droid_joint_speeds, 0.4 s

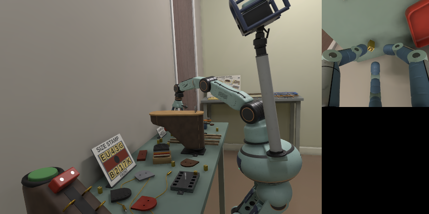R joints 43 54 43 8 65 -75, 536 -489 73, 19 -12 -97, 85 52 10, 33, tips 0 -24 147, 21 12 146, -21 12 147. Torso joints 276. Base. Camera 130 1334 485, 28 -95 -17, -96 -27 -8

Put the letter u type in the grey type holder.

[0.01, 0.22, -0.30, 0.01, 0.09, 0.03, 0.77, 0.000, 0.000, 0.000, 0.000, 0.000, 0.000, 0.000, 0.000, 0.000, 0.000, 0.000, 0.000, 0.000]
